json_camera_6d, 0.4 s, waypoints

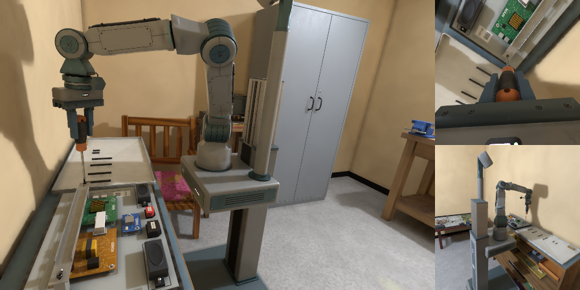R -373 -34 652, -12 94 31, -46 23 -86, 31. Base. Camera 417, 9 -95 -30
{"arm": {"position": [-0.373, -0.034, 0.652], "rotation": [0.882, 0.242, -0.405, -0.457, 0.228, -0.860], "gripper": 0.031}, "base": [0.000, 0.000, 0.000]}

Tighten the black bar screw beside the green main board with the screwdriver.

{"arm": {"position": [-0.370, -0.072, 0.639], "rotation": [0.877, 0.239, -0.416, -0.467, 0.225, -0.855], "gripper": 0.022}, "base": [0.000, 0.000, 0.000]}
